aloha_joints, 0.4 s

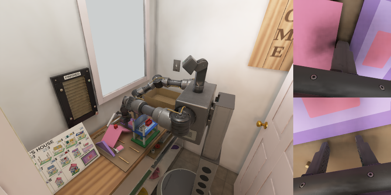R joints 90 3 -124 62 -59 15 69, 611 -118 36, -1 0 -100, 99 -11 -1, 48. L joints 87 -11 -128 41 -61 25 -35, 629 40 36, 0 0 -100, -10 -99 0, 0. Torso joints 761. Base. Camera -79 851 924, 45 -76 -48, -86 -50 -1
[1.512, -0.197, -2.238, 0.721, -1.058, 0.437, -0.619, 0.00, 1.565, 0.060, -2.165, 1.081, -1.035, 0.266, 1.205, 0.44, 0.761, 0.000, 0.000, 0.000]

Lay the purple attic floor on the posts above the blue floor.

[1.484, -0.212, -2.262, 0.680, -1.041, 0.447, -0.628, 0.00, 1.538, 0.051, -2.173, 1.052, -1.021, 0.259, 1.193, 0.44, 0.761, 0.000, 0.000, 0.000]
